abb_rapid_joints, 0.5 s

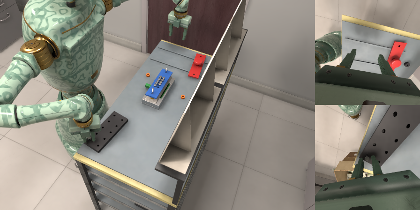R joints 108 84 -99 125 -124 106 -118, 389 -380 52, 0 0 -100, 81 59 0, 24. L joints 99 62 -75 106 140 -129 -1, 484 332 129, -1 -1 -100, 100 -1 -1, 65. Torso joints 252. Base. Camera 845 -808 984, -23 59 -77, 91 41 4
T_ROB_R: MoveAbsJ [108.2,83.8,-99.1,125.1,-124.2,106.1,-118.3], vmax, fine, tool0;
T_ROB_R: g_MoveTo 23.6;
T_ROB_L: MoveAbsJ [99.1,62.4,-74.5,105.6,139.7,-129.3,-0.5], vmax, fine, tool0;
T_ROB_L: g_MoveTo 65.4;
Set_torso [251.9];
Set_base [0.0,0.0,0.0];

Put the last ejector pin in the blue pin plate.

T_ROB_R: MoveAbsJ [107.7,83.7,-99.3,125.1,-124.3,105.4,-117.9], vmax, fine, tool0;
T_ROB_R: g_MoveTo 9.6;
